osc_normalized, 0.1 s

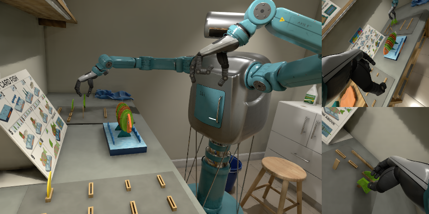R 658 -463 109, 6 -1 -100, 96 -25 6, 22, tips 15 28 125, 24 65 125, 7 66 126. L 451 266 316, 0 -1 -100, -77 64 0, 44, tips 15 -6 121, 15 -87 122, 6 -44 74. Base. Camera 903 713 399, -53 -80 -28, -85 52 9

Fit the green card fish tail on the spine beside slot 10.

[0.000, 0.000, 0.000, 0.000, 0.000, 0.000, 0.53, 0.000, 0.000, 0.000, 0.000, 0.000, 0.000, 0.000, 0.000, 0.000, 0.000, 0.000, 0.000, 0.000, 0.000, 0.000, 0.08, 0.000, 0.000, 0.000, 0.000, 0.000, 0.000, 0.000, 0.000, 0.000, 0.000, 0.000, 0.000]
